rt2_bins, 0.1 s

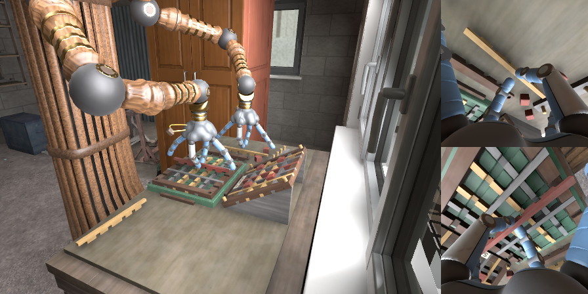R 458 -44 84, -2 1 -100, 10 100 0, 5, tips 0 -12 178, 140 0 161, -1 13 178, -139 0 161. L 560 254 65, 0 0 -100, 16 99 0, 10, tips 0 16 177, 143 0 160, 0 -14 176, -142 0 161. Base. Camera 845 -893 531, -31 87 -38, 94 33 -1

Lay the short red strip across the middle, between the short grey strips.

0 128 128 127 128 127 129 255 128 128 128 128 128 128 128 128 128 128 128 128 128 128 125 128 127 129 236 128 132 131 130 128 126 128 123 131 126 128 125 128 128 128
